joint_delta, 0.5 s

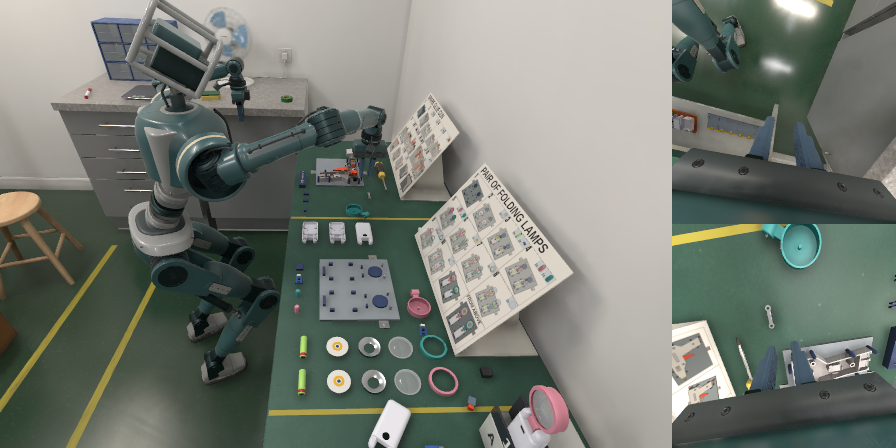R joints 116 25 -128 68 -55 77 146, 569 -201 85, -3 4 -100, -91 42 4, 21. L joints 125 89 -107 119 99 -106 5, 330 409 122, 0 0 -100, 43 90 0, 27. Torso joints 262. Base. Camera -121 -1072 695, 44 66 -61, 85 -52 4

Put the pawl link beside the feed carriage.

R503516466516481466606500 B500500500
